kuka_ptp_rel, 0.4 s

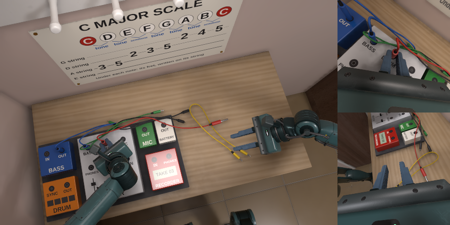R joints 87 55 -90 108 -55 46 132, 451 -74 157, 5 80 -60, 100 -7 -1, 28. L joints 106 57 -124 110 -137 66 -82, 555 341 83, 63 31 -71, 45 -89 1, 13. Torso joints 385. Base. Camera 347 155 1039, 27 -5 -96, -23 -97 -1

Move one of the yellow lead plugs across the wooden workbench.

R: PTP_REL {A1 3.61, A2 -1.54, A3 0.62, A4 -0.20, A5 -3.46, A6 5.20, A7 -4.69}
R: GRIP(20.4)
L: PTP_REL {A1 -0.06, A2 0.06, A3 0.02, A4 -0.14, A5 0.07, A6 -0.30, A7 -0.11}
L: GRIP(27.6)
